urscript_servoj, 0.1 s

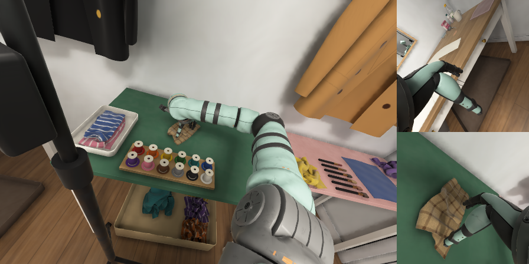R joints 35 88 -27 101 91 -117 154, 486 -548 33, 0 0 -100, -2 -100 0, 81, tips 13 -10 103, 17 88 105, 4 89 106. L joints 90 63 -55 95 88 -98 90, 666 220 168, 0 0 -100, -99 -16 0, 81, tips 13 10 103, 18 -89 104, 3 -89 105. Torso joints 110. Base. Head -55 30. Camera 213 -75 497, 31 -71 -63, -78 -57 26
servoj([0.6190, 1.5353, -0.4671, 1.7575, 1.5854, -2.0344, 2.6866]) # right
rq_move(0) # right
set_thumb([0.013, -0.010, 0.103]) # right
set_index([0.017, 0.088, 0.105]) # right
set_middle([0.004, 0.089, 0.106]) # right
servoj([1.5779, 1.1037, -0.9651, 1.6568, 1.5315, -1.7024, 1.5753]) # left
rq_move(0) # left
set_thumb([0.013, 0.010, 0.103]) # left
set_index([0.018, -0.089, 0.104]) # left
set_middle([0.003, -0.089, 0.105]) # left
set_torso([0.110])
set_base([0.000, 0.000, 0.0000])
set_head([-0.9609, 0.5225])

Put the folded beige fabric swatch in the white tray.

servoj([0.6145, 1.5419, -0.4612, 1.7616, 1.5836, -2.0252, 2.6697]) # right
rq_move(51) # right
set_thumb([0.013, 0.004, 0.104]) # right
set_index([0.017, 0.077, 0.106]) # right
set_middle([0.004, 0.079, 0.106]) # right
set_base([0.000, 0.000, 0.0002])
